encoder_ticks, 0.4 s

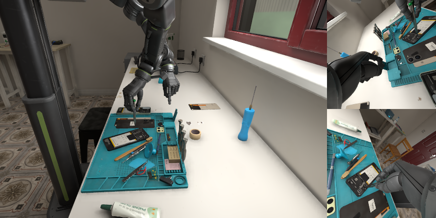R joints 65 35 -129 98 -95 70 39, 256 -230 858, -1 2 -100, -88 -48 0, 3, tips 13 31 105, 20 46 105, 6 48 106, -8 34 52, -18 34 47. L joints 59 -2 -120 53 114 -18 -45, 421 -120 842, -6 0 -100, -13 99 1, 0, tips 28 -65 79, 24 -89 104, 5 -33 54, -8 -32 49, -18 -31 46. Torso joints 924. Base. Camera 189 -866 1180, 25 86 -45, 96 -26 2
2785,2444,580,3159,962,2839,2496,3,13,31,105,20,46,105,6,48,106,-8,34,52,-18,34,47,2714,2021,678,2651,3342,1842,1540,0,28,-65,79,24,-89,104,5,-33,54,-8,-32,49,-18,-31,46,924,0,0,2048

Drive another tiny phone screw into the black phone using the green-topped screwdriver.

2783,2437,582,3153,965,2843,2498,0,13,36,103,20,45,105,5,44,104,-8,34,52,-18,34,47,2714,2021,678,2651,3342,1842,1540,0,28,-65,79,24,-92,102,5,-33,54,-8,-32,49,-18,-31,46,924,0,0,2048
